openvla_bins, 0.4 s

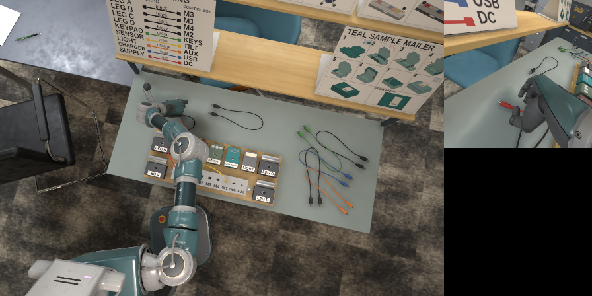R -209 -203 1301, -5 -17 98, 99 -15 2, 12, tips 17 28 106, 17 66 108, 7 44 74, -10 41 66, -22 39 60. Base. Camera 2155, -1 -16 -99

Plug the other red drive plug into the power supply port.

127 122 145 126 130 128 32 128 128 128 128 128 128 128 128 128 128 128 128 128 128 128 128 128 128
